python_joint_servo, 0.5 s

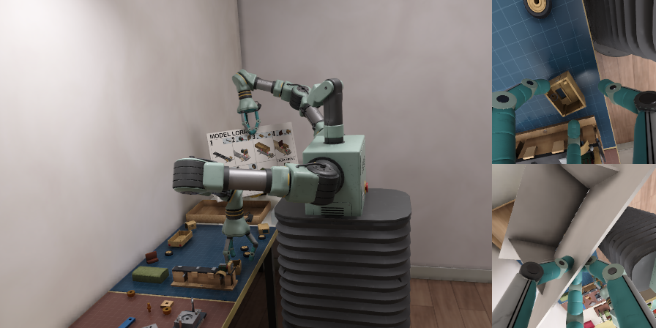R joints 142 49 -130 62 -115 153 -5, 444 -437 392, -17 20 -97, -63 73 26, 0, tips 0 -8 146, 5 5 146, -5 5 146. L joints 104 30 -120 134 -119 77 -86, 346 124 51, 0 0 -100, -97 -24 0, 70, tips 0 43 147, 37 -21 147, -37 -22 147. Torso joints 320. Base. Camera -151 1428 704, 31 -92 -23, -95 -30 -8
right.servo_j([2.472, 0.860, -2.269, 1.087, -2.003, 2.673, -0.089])
right.gripper.move(0.000)
right.move_thumb(0.000, -0.008, 0.146)
right.move_index(0.005, 0.005, 0.146)
right.move_middle(-0.005, 0.005, 0.146)
left.servo_j([1.822, 0.521, -2.101, 2.335, -2.078, 1.338, -1.493])
left.gripper.move(0.070)
left.move_thumb(0.000, 0.043, 0.147)
left.move_index(0.037, -0.021, 0.147)
left.move_middle(-0.037, -0.022, 0.147)
torso.move(0.320)
base.move(0.000, 0.000, 0.000)

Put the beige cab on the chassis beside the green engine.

right.servo_j([2.476, 0.857, -2.274, 1.083, -2.003, 2.678, -0.095])
right.gripper.move(0.027)
right.move_thumb(0.000, 0.015, 0.130)
right.move_index(-0.022, -0.013, 0.121)
right.move_middle(0.021, -0.013, 0.121)
left.servo_j([1.764, 0.506, -2.131, 2.316, -2.149, 1.319, -1.460])
left.move_index(0.038, -0.022, 0.147)
